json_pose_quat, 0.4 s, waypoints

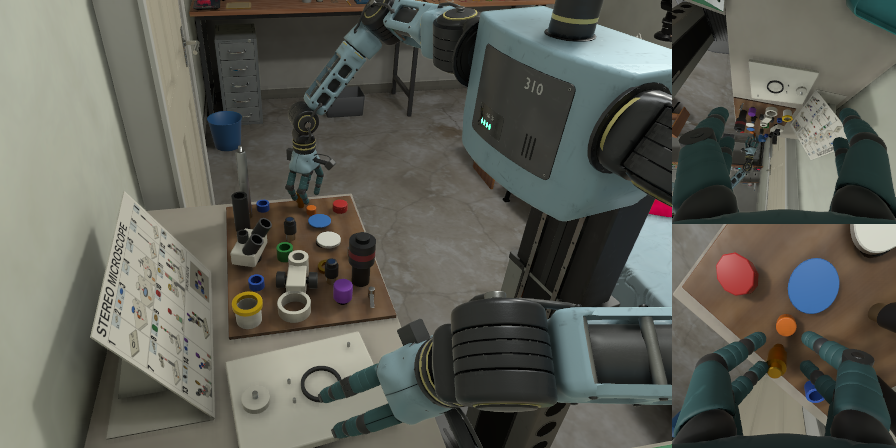R 277 -548 69, 0 0 -100, 77 64 -1, 36, tips 19 -26 131, 19 26 131, -19 26 131, -19 -26 131. L 443 274 347, 6 -54 -84, 99 12 0, 112, tips 19 66 131, 19 -66 131, -19 -66 131, -19 66 131. Base. Camera 623 567 811, -29 -75 -59, -93 36 1
{"right": {"position": [0.277, -0.548, 0.069], "rotation": [0.002, -0.426, -0.905, 0.002], "gripper": 0.036, "thumb": [0.019, -0.026, 0.131], "index": [0.019, 0.026, 0.131], "middle": [-0.019, 0.026, 0.131], "ring": [-0.019, -0.026, 0.131]}, "left": {"position": [0.443, 0.274, 0.347], "rotation": [0.212, 0.637, 0.716, -0.191], "gripper": 0.112, "thumb": [0.019, 0.066, 0.131], "index": [0.019, -0.066, 0.131], "middle": [-0.019, -0.066, 0.131], "ring": [-0.019, 0.066, 0.131]}, "base": [0.000, 0.000, 0.000]}

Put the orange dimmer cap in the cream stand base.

{"right": {"position": [0.269, -0.529, 0.087], "rotation": [0.112, -0.555, -0.816, -0.115], "index": [0.019, 0.027, 0.131], "middle": [-0.019, 0.027, 0.131], "ring": [-0.019, -0.028, 0.132]}, "left": {"position": [0.444, 0.273, 0.348]}}
